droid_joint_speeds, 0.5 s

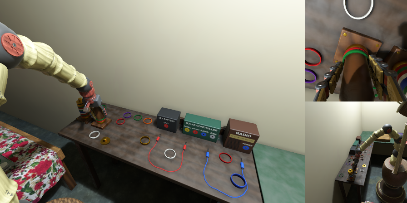R joints -46 8 31 93 -1 30 3, 468 451 71, 22 21 -95, -69 72 0, 58. Torso joints 62. Camera 197 -313 630, 60 60 -53, 70 -71 -1

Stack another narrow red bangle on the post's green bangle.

[0.00, 0.00, 0.00, 0.00, 0.00, 0.00, 0.00, 0.42, 0.000]
